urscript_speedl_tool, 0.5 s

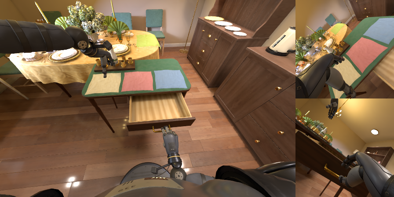R 98 594 228, -7 65 75, -7 -76 65, 29, tips 15 25 124, 24 68 125, 6 69 125, -10 41 65, -21 39 60. L -222 326 493, 0 100 0, -16 0 -99, 96, tips 15 12 123, 21 -106 124, 4 -106 125, -13 -107 122, -28 -104 102. Base. Head -6 50. Camera 1350, 0 77 64, 100 0 0

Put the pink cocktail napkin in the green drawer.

speedl(in_tool([-0.007, 0.083, -0.065, 0.47, 0.02, -0.01]), a=5) # right
rq_move(178) # right
set_thumb([0.000, 0.000, 0.000]) # right
set_index([0.000, 0.000, 0.000]) # right
set_middle([0.000, 0.000, 0.000]) # right
set_ring([0.000, 0.000, 0.000]) # right
set_little([0.000, 0.000, 0.000]) # right
speedl(in_tool([0.000, 0.000, 0.000, 0.00, 0.00, 0.00]), a=5) # left
rq_move(0) # left
set_thumb([0.000, 0.000, 0.000]) # left
set_index([0.000, 0.000, 0.000]) # left
set_middle([0.000, 0.000, 0.000]) # left
set_ring([0.000, 0.000, 0.000]) # left
set_little([0.000, 0.000, 0.000]) # left
set_base([0.000, 0.000, 0.000])
set_head([0.00, 0.00])
